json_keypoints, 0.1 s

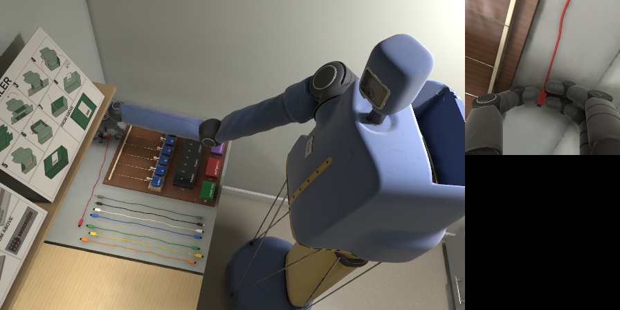R 938 -469 2, 0 0 -100, 98 19 0, 8, tips 0 -16 159, 15 14 160, -15 14 160. Base. Camera 493 589 1557, -9 -55 -83, -99 -2 12
{"arm": {"points": [938.2, -469.9, 122.3, 923.9, -472.1, 2.4, 951.3, -466.9, 2.3], "thumb": [0.0, -16.2, 158.8], "index": [15.2, 14.1, 160.1], "middle": [-15.2, 14.3, 160.0]}, "base": [0.0, 0.0, 0.000]}

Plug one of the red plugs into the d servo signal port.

{"arm": {"points": [938.1, -469.6, 120.8, 924.1, -471.7, 0.9, 951.0, -466.6, 0.8], "thumb": [0.0, -18.5, 158.7], "index": [15.2, 9.1, 160.1], "middle": [-15.2, 14.4, 160.0]}, "base": [0.1, 0.0, 0.000]}
